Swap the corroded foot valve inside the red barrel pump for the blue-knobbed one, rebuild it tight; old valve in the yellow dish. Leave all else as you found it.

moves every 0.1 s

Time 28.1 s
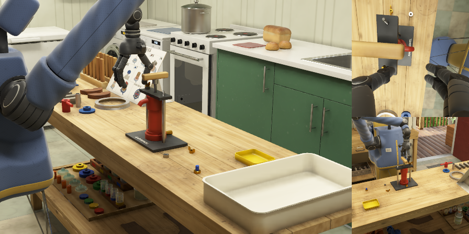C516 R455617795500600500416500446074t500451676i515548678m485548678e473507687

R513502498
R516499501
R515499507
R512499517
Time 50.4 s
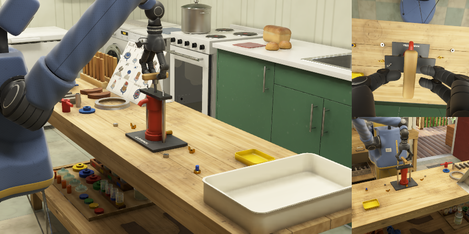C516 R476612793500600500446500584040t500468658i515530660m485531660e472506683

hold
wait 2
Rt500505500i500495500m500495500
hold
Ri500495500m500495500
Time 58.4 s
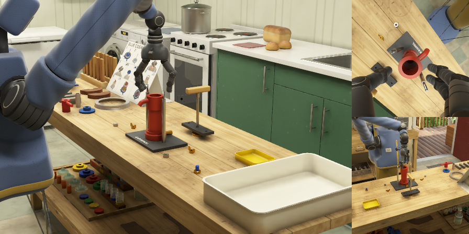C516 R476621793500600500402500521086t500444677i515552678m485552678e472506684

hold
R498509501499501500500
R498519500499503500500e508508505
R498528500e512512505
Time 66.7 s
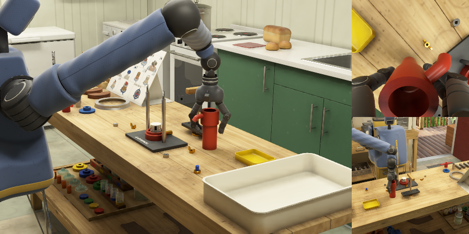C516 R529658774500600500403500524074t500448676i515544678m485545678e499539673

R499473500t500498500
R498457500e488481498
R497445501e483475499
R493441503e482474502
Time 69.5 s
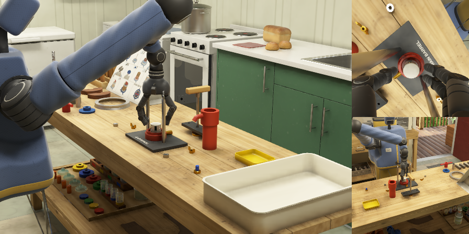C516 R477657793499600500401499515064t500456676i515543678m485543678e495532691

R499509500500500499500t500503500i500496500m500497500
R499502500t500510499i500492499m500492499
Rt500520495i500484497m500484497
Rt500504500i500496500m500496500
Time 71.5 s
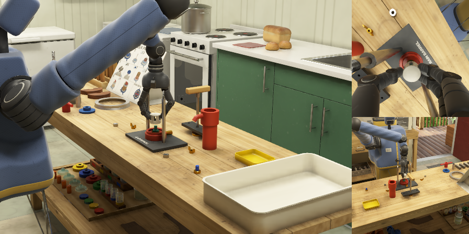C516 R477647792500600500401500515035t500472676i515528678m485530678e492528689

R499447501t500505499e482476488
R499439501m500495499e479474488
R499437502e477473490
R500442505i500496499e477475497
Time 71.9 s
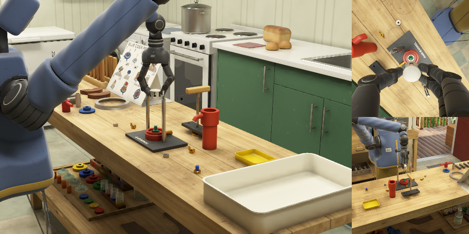C516 R477622793500600501401500515034t500472676i515528678m485530678e482516684

R501451511e477477506
R505466526e478480522
R508482540e485488538
R510501551e496501550
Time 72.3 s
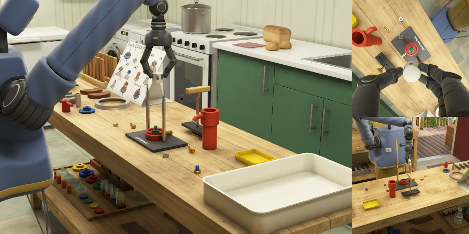C516 R480609806500600500401500515034t500472676i515528678m485530678e473507693

R512517555e503511555
R512530553e508519553
R510537548e510524549
R508543543e513528545
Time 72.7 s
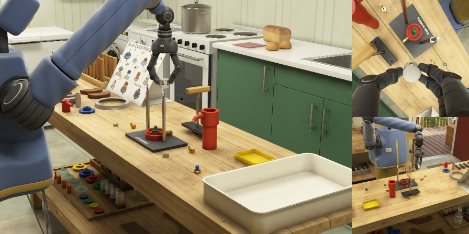C516 R485623828500600499401500515034t500472676i515528678m485530678e474514716

R508548539e514531541
R507553533e516534536
R505557527e517537531
R504559520e518538526
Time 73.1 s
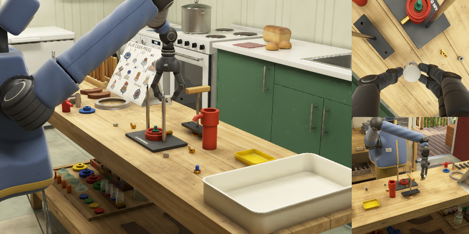C516 R488646842500600499401500515034t500472676i515528678m485530678e479527733

R502559514e517537521
R501552508e516532515
R499541503e514526509
R498527500e510518505
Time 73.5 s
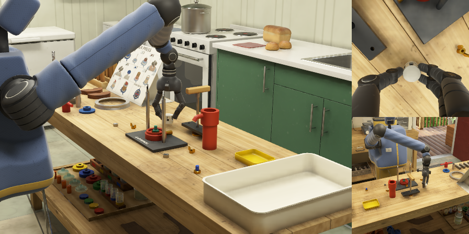C516 R489667845500600499401500515034t500472676i515528678m485530678e485540741

R498516500
hold
R499501500
hold
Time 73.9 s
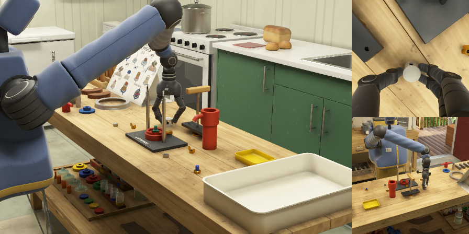C516 R488670845500600500401500515034t500472676i515528678m485530678e487542741

hold
R499499500t500504499i500498500m500496499
R499499500500501500500t500501500i500499500m500499500
Rt500499500i500501500m500501500
R499499500500500500500t500498500i500502500m500502500
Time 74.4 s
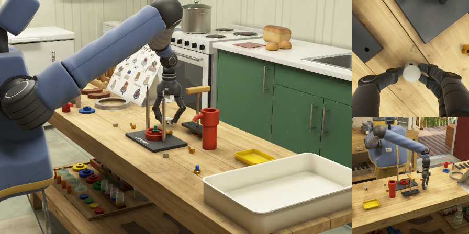C516 R489670845500600500401500516035t500471676i515528678m485530678e487542741

R499499500500499500500t500496500i500504500m500503500
R499497500t500495500i500505500m500504500
R498487500t500491500i500508500m500507500
R498475500t500492500i500507500
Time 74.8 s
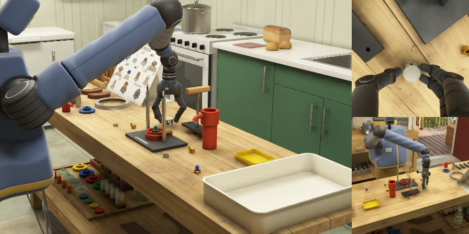C516 R489668845500600500401500515046t500466676i515534678m485535678e486541740

R497461496
R496450490e488473485
R495445482e487468478
R493445476e488469473
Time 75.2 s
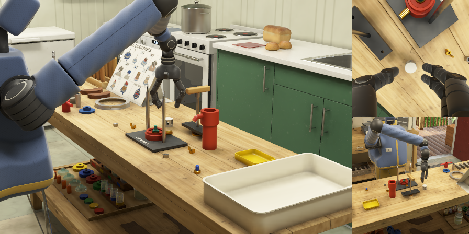C516 R487648840500600501401500515056t500460676i515538678m485538678e482530733

R492448472e490472469
R491450468e490473467
R490451466e490474464
R489453463e489476463
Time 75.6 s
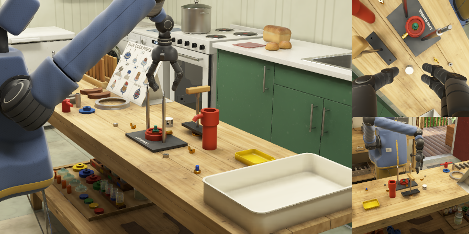C516 R485629828501600501401500515056t500460676i515538678m485538678e478517716

R488457460e489478460
R488460457e489480458
R488467455e491484457
R488477455e494490458
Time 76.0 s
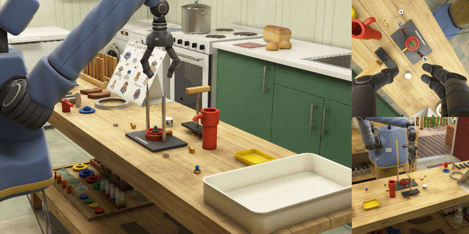C516 R480610808501600501401501515056t500460676i515538678m485538678e473508696

R490495463e501498467
R492513473
R495534485
R497548494e523523502
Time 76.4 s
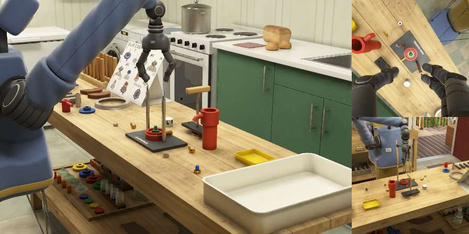C516 R477615795501600501401500515056t500460676i515538678m485538678e476510685

R498556499e525525508
R498557500e525527510
R498557499e525529511
R499553499e523529511
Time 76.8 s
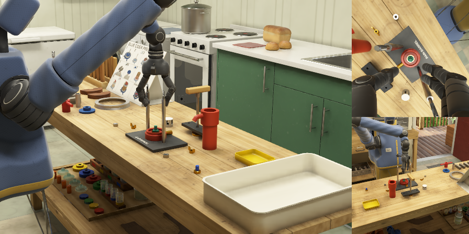C516 R477640795500600500401500515056t500460676i515538678m485538678e486521690

R499540500e518523508
R498527500e512516506
R498512500
hold
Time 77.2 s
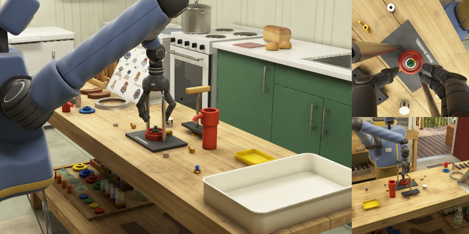C516 R477653795500600500401500515056t500460676i515538678m485538678e491527693

hold
hold
hold
R499507500t500508500i500491500m500492500
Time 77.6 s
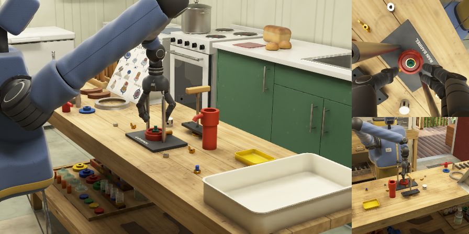C516 R477653795500600500401500515056t500460676i515538678m485538678e491527693

R499515500t500512500i500488500m500488500
R499516500t500512500i500488500m500488500
R499511500t500511500i500489500m500489500
R499507500t500503499i500497499m500498499
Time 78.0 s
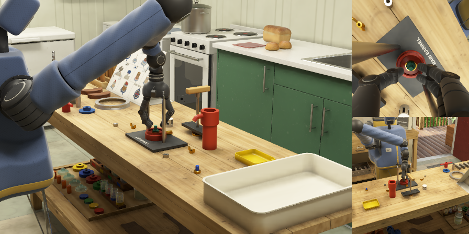C516 R477660795500600500401500515028t500474676i515524678m485525678e494531694

R499504500t500502500i500497500m500498500
R498504500t500501500m500499500
R498503500t500505499i500496499m500496499
R499502500t500499500i500499500m500501500
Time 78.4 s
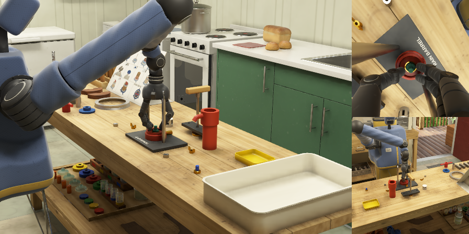C516 R477662795500600500401500515023t500477676i515522678m485523677e495532695

Rt500502500i500497500m500498500
Rt500504499i500496499m500497500
Ri500496499
Rt500506498i500495498m500495499
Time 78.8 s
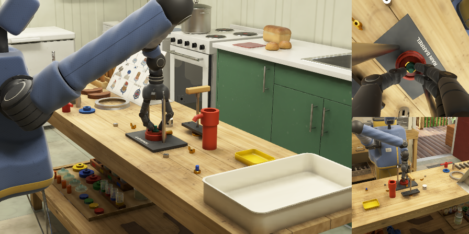C516 R477662794500600500401500515017t500480675i515519677m485521677e495532695

R499499501t500511496i500492497m500491497
Rt500516493i500487495m500486495
Rt500515494i500488496m500488496
R499498500t500511496i500487496m500491498
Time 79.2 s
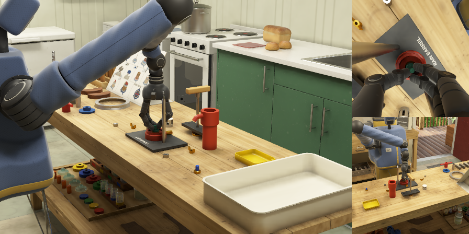C516 R477662795500600500401500515000t500489672i515516676m485508673e495532695

R499492500i500486496
R497486500i500484495m500497500
R492483497t500511496i500483494m500497499e493490495
R486484493
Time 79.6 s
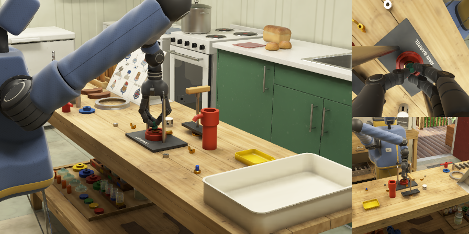C516 R475657793500600500401500515000t500489673i515515677m485504673e493530693

R479489490t500512495i500483493m500497499
R474496486t500512495i500482493
R473500484
R474500482i500481493m500497500e498498490
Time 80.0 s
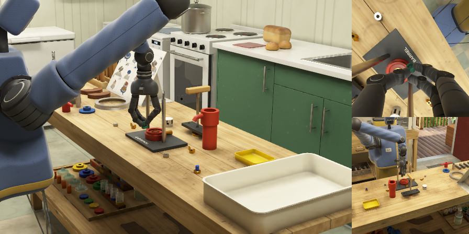C516 R465655787500600501401500515000t500490674i515515677m485504673e492528689

R478499477e498497484
R484499473t500513494m500496499e500500478
R493499471e502503472
R502499470t500514494i500480492e502505468
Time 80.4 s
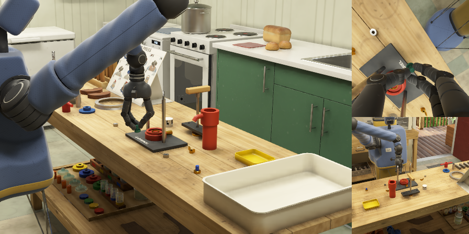C516 R460655775501600501401500515000t500490674i515515678m485503673e491526680

R510499469e502506464
R516499468e501508462
R524499467e501510458
R531498467i500479491m500496499e500512456
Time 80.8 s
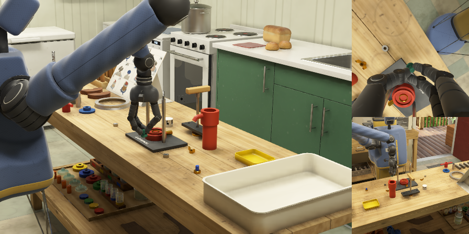C516 R469656761500600501401500515000t500490674i515515678m485503673e492529663

R538498470499500500500e500513459
R543498474e500513466
R547498480e500512473
R550498485e501511480
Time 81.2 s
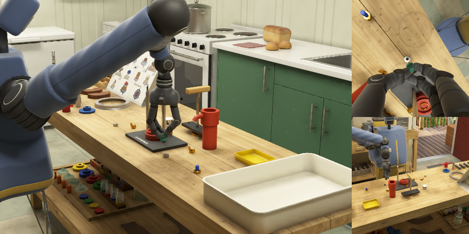C516 R486655751499600500401499515000t500490674i515514678m485502674e492535647

R552498489e502509487
R553497491e503507493
R553497492e503507497
R554498493e504506499
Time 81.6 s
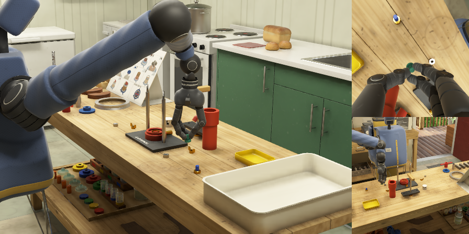C516 R512655746499600500401499515000t500490674i515514678m485502674e492538643

R554498493i500478491m500496498e505506502
R554497493e505505505
R553498492e505505508
R553497493e506504510
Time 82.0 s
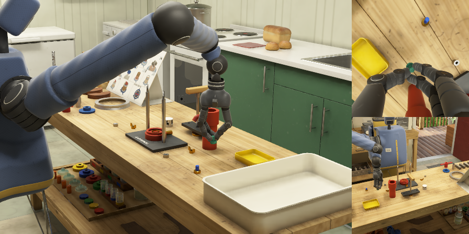C516 R535655743499600500401499515000t500490674i515514678m485502674e494540645

R554496493e507504513
R554497493e508505516
R552499493e509506518
R549499493e509507519
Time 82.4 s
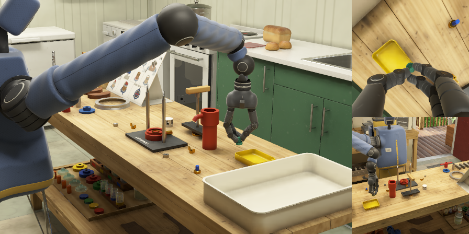C516 R559655739499600500401499515000t500490675i515514678m485502674e497541651

R540503495t500515494i500478490e509508517
R528509497e509510514
R514513499e508512507
R504514501e509517500
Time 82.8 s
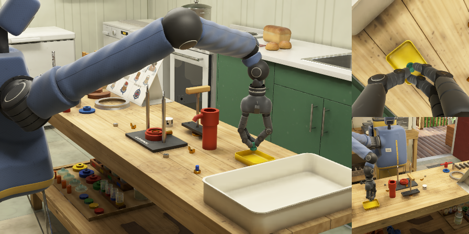C516 R569660738499600500401499515000t500490675i515514678m485502674e500545656

R500507502
R499501501
hold
Ri500477489m500495498
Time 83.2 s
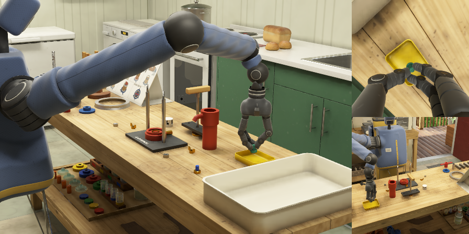C516 R569661738500600500401500515000t500490675i515514678m485502674e501547656

hold
hold
R500506500
R501513500
R501517500
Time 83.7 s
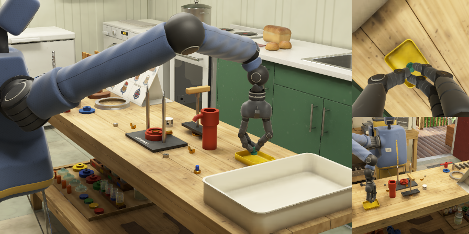C516 R570664738500600500401500515000t500490675i515514678m485502674e502549656

R500516501e508518498
R498512501e508520495
R498507500e507517496
R498503500
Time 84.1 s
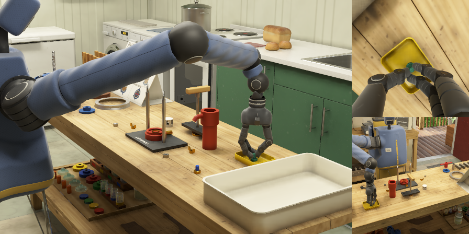C516 R570670738500600500401500515000t500490675i515514678m485502674e505555654

hold
R499502500
hold
R499499500
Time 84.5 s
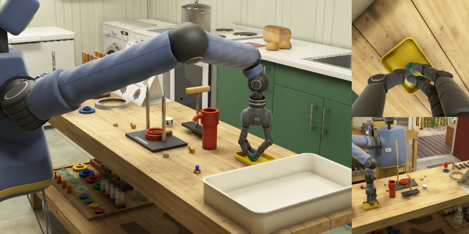C516 R570670738500600500401500515000t500490675i515514678m485502674e505556654

hold
hold
hold
R499498500
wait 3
Rt500514494i500478490m500496498
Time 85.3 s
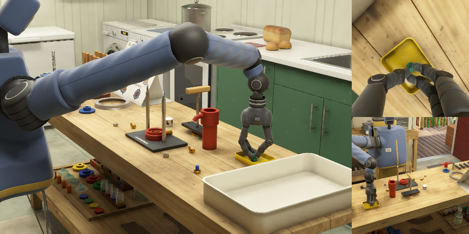C516 R570670738500600500401500515000t500490675i515514678m485502674e505555654

R498500501t500507497i500489496m500498499
R498502500500501500500t500499500i500500501m500501500
Rt500499500i500502500m500502500
R499502500500500500500t500498500i500504500m500503500
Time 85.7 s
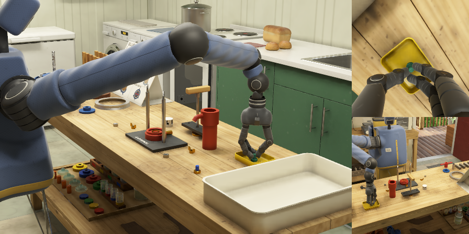C516 R570670738500600500401500516000t500487676i515514678m485502674e505556654

Rt500497499i500505500m500504500
R498497501t500491500i500508500m500513502
R498487501t500484500i500516499m500521503
R497477500i500512500m500520504
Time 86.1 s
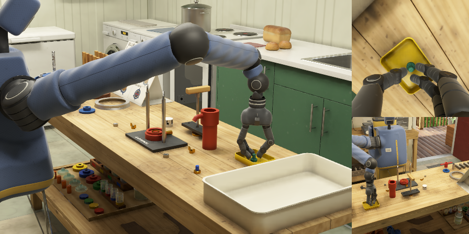C516 R570669738500600500401500515017t500479676i515523678m485514675e505555654

R490470496t500491501i500506500
R480469490m500507501
R466475483i500499500e486489471
R454484478i500499500m500502500e484493461
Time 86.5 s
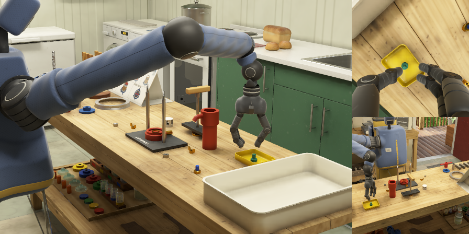C516 R562657734501600500401501516036t500470677i515529678m485527678e500550646

R447492475e484500456
R446498474e485506456
R446503474e485509458
R446507474e485512459
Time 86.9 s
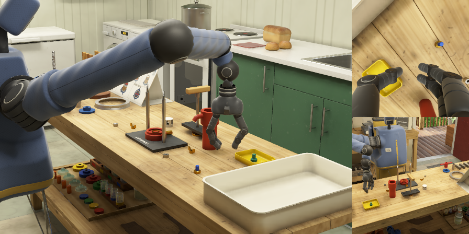C516 R540656722501600500401501516036t500470677i515529678m485528678e492550626

R448510476e487515462
R452511478e488516466
R464511483e492514475
R476510489e495510484
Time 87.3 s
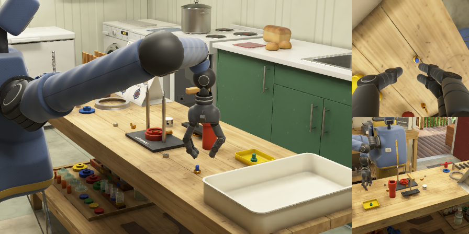C516 R521661713501600500401501515036t500470677i515529678m485528678e487556611

R487506495e499507493
hold
hold
hold
